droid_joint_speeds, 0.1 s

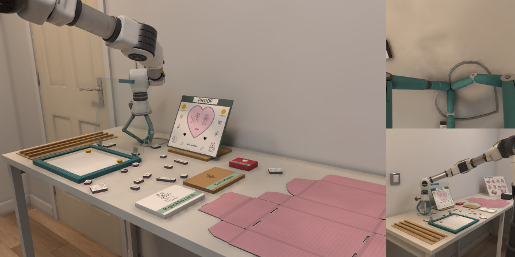R joints 56 53 -74 52 -99 68 -95, 567 -473 -21, 0 0 -100, 6 -100 0, 3, tips 0 -8 166, 7 4 167, -7 4 167. Torso joints 499. Base. Camera -866 -535 394, 97 -10 -23, -11 -99 -4

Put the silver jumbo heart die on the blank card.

[0.06, 0.08, 0.00, 0.14, -0.01, 0.08, 0.07, 1.00, 0.000, 0.000, 0.000, 0.000, 0.000, 0.000, 0.000, 0.000, 0.000, 0.000, 0.000, 0.000, 0.00]
